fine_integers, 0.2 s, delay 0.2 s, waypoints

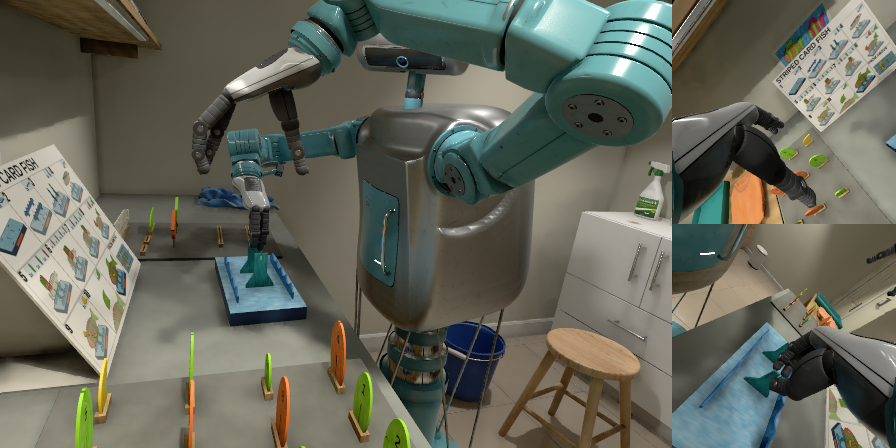R 404 -46 98, 3 6 -100, -8 100 6, 12, tips 15 33 125, 24 60 126, 6 60 126. L 450 288 317, 0 0 -100, -100 0 0, 96, tips 15 12 123, 21 -106 124, 4 -106 125. Base. Camera 512 809 399, -30 -91 -28, -95 29 9
40353,-4573,9846,-1238,31008,908,1223,1469,3313,12455,2383,6027,12555,595,6044,12570,45021,28849,31717,22225,-22166,26,9600,1514,1199,12309,2121,-10566,12424,407,-10619,12530,0,0,0

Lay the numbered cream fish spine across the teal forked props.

40353,-4573,10446,-1239,31006,909,1281,1487,3347,12462,2384,6070,12559,593,6082,12572,45062,28805,31626,22239,-22204,-2,9600,1511,1197,12310,2122,-10565,12424,407,-10619,12530,-25,34,2
